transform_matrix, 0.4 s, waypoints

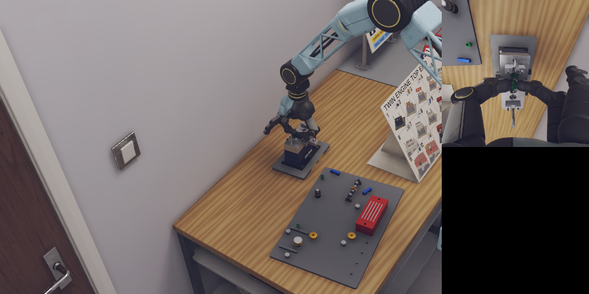R 802 -24 116, 6 1 -100, 99 13 6, 7, tips 0 -19 158, 30 106 171, 0 11 160, -30 105 171. Camera -174 1180 1424, 58 -50 -65, -73 -66 -14
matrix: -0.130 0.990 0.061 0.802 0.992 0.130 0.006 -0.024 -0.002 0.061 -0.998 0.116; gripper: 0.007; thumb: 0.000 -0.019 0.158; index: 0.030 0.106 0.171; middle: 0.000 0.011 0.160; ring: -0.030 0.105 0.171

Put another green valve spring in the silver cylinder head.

matrix: -0.130 0.990 0.061 0.802 0.992 0.130 0.006 -0.024 -0.002 0.061 -0.998 0.118; gripper: 0.009; thumb: 0.000 -0.020 0.158; index: 0.030 0.106 0.170; middle: 0.000 0.012 0.160
